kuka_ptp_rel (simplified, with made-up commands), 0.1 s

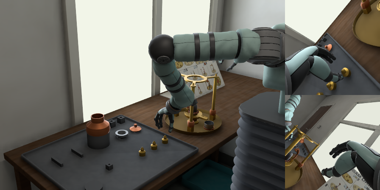R joints 46 88 -77 109 29 37 30, 440 -247 243, 34 61 -72, 47 55 69, 44, tips 12 11 105, 20 68 106, 6 67 105. L joints 78 62 -121 117 26 -58 133, 414 246 74, -1 0 -100, -100 2 1, 42, tips 12 -12 105, 20 -67 106, 6 -67 105. Torso joints 328. Base. Camera -377 1195 698, 65 -67 -36, -72 -70 0

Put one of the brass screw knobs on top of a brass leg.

L: PTP_REL {A1 -0.71, A2 -0.43, A3 0.17, A4 -0.61, A5 -0.51, A6 0.02, A7 0.25}
L: GRIP(41.6)
